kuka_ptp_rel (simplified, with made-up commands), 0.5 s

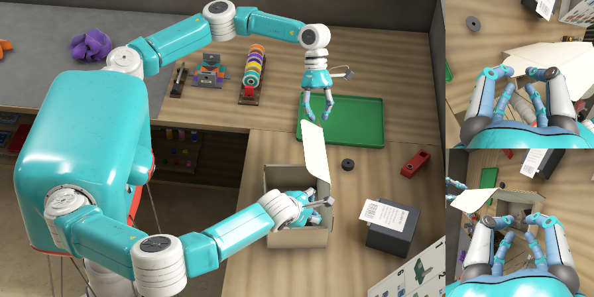R joints 106 64 -99 98 -50 32 -15, 553 -113 236, 33 66 -67, -45 -52 -73, 29, tips 0 -21 123, 22 0 123, 0 21 123, -22 0 123. L joints 85 62 -68 71 -58 75 -18, 583 243 218, 12 -55 -82, 68 -56 48, 30, tips 0 22 123, 22 0 123, 0 -22 124, -22 0 123. Torso joints 419. Base. Camera 487 -1188 1454, -8 72 -69, 99 11 -1

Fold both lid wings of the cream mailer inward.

R: PTP_REL {A1 1.76, A2 -6.29, A3 -1.84, A4 -12.52, A5 6.32, A6 16.06, A7 8.22}
R: GRIP(29.1)
L: PTP_REL {A1 0.03, A2 0.06, A3 0.01, A4 0.06, A5 0.02, A6 0.02, A7 0.03}
L: GRIP(30.4)
